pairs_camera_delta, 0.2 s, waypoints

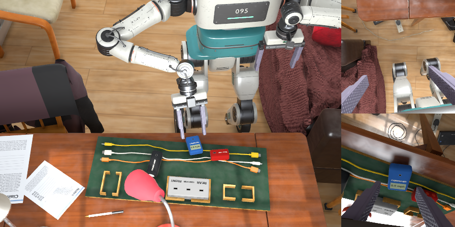R 88 77 1504, 13 93 35, 98 -18 11, 74. L 400 -185 1489, 0 56 83, -100 8 -5, 128. Base. Camera 2113, 0 -56 -83

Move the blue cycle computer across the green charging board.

R: position x=+1 y=+7 z=+2 rotation rx=+0.0 ry=-0.9 rz=+0.6 grip=-6 | L: position x=+0 y=+0 z=+0 | base forward=+0 left=+0 turn_left=+0.0
